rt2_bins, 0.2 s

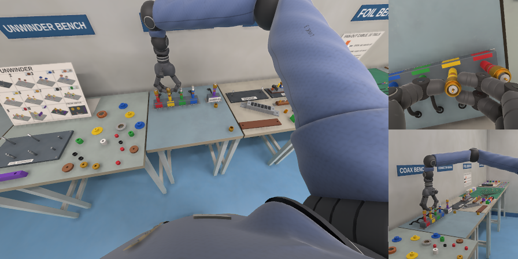R 837 12 105, 0 0 -100, 30 96 0, 15, tips 0 -23 159, 15 15 160, -15 14 159. Base. Camera 134 -18 563, 63 -12 -77, -18 -98 0

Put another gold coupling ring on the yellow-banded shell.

0 128 128 128 127 129 58 255 128 128 128 128 128 128 128 128 128 128 128 128
